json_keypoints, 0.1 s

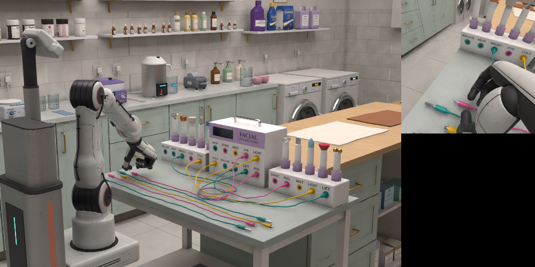R 495 314 31, -6 42 -91, 100 1 -6, 13, tips 24 42 155, 24 91 157, 8 61 105, -14 57 93, -30 55 85. Base. Camera -1011 -1597 746, 69 69 -22, 70 -71 0
{"arm": {"points": [501.9, 263.4, 140.2, 478.7, 313.6, 32.4, 511.2, 313.8, 30.4], "thumb": [24.2, 42.5, 154.8], "index": [24.5, 91.3, 157.1], "middle": [8.4, 61.3, 105.0], "ring": [-13.8, 56.5, 93.5], "little": [-30.4, 55.1, 84.8]}, "base": [0.0, 0.0, 0.000]}

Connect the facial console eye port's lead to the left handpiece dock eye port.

{"arm": {"points": [512.0, 263.9, 125.7, 490.1, 314.8, 18.3, 519.6, 314.7, 16.3], "thumb": [24.6, 43.9, 154.4], "index": [25.4, 88.5, 156.0], "middle": [8.4, 61.9, 105.9], "ring": [-13.8, 57.5, 93.0], "little": [-30.2, 55.1, 85.0]}}
